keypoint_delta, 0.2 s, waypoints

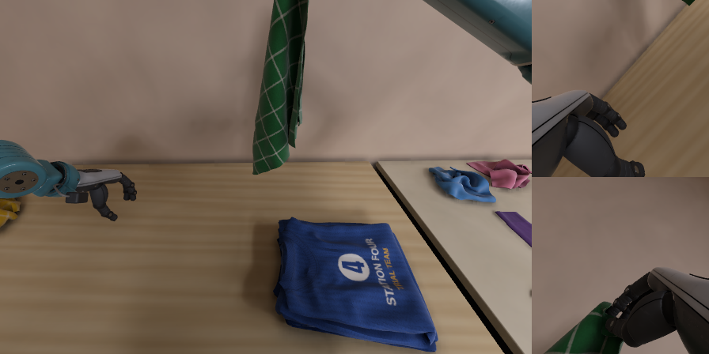R 55 -50 502, -19 53 82, -12 -85 52, 0, tips 18 41 123, 23 56 125, 4 56 124. L -362 380 341, 0 100 0, -11 0 -99, 50, tips 15 -15 125, 21 -80 126, 4 -79 125. Base. Head 0 40. Camera 1342, 0 64 77, 100 0 0

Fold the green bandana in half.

R500500500502504498501497503t501522490i497482492m501492496 L500501501501499495502499504i500500500 B500500500
